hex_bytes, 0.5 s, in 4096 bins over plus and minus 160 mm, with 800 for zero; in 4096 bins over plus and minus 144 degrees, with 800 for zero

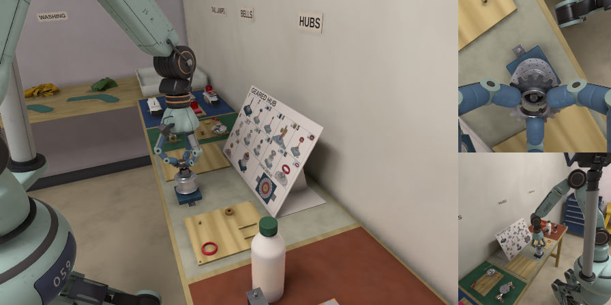R -142 389 657, -4 99 -15, -73 8 68, 27, tips 0 -23 132, 18 10 132, -17 11 131. Base. Camera 490, -3 48 87, 100 6 0

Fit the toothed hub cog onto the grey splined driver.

7F4804890803804800EA9800800800800800800800800800800800800
